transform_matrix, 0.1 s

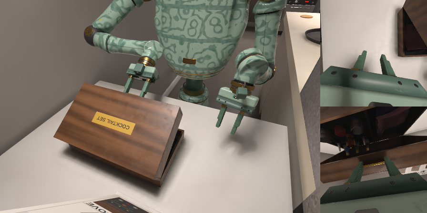R 411 -140 182, 87 -2 -49, 3 100 1, 60. L 416 206 137, 42 -12 -90, -27 -96 0, 40. Base. Camera 876 184 584, -70 -32 -64, -38 92 -5
right matrix: -0.494 0.033 0.869 0.411 0.024 0.999 -0.025 -0.140 -0.869 0.009 -0.494 0.182; gripper: 0.060
left matrix: 0.868 -0.272 0.415 0.416 -0.244 -0.962 -0.120 0.206 0.432 0.003 -0.902 0.137; gripper: 0.040
base: 0.000 0.000 0.000

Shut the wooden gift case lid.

right matrix: -0.471 0.042 0.881 0.407 0.029 0.999 -0.032 -0.142 -0.882 0.011 -0.471 0.172; gripper: 0.054
left matrix: 0.868 -0.272 0.415 0.417 -0.244 -0.962 -0.119 0.206 0.432 0.002 -0.902 0.137
